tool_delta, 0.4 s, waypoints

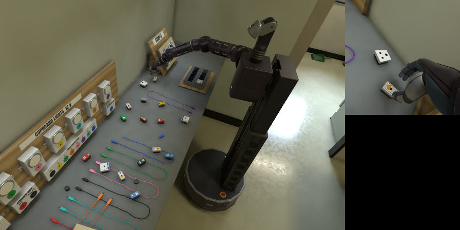R -40 956 1417, 0 100 0, -99 0 10, 36, tips 12 15 105, 20 64 105, 5 63 105, -8 34 56, -18 33 50. Base. Camera 1026, 7 70 71, 99 -10 0

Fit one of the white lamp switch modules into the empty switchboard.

R499496534500500504501t500500500i500500500m500500500r499500500l500500500 B500500500
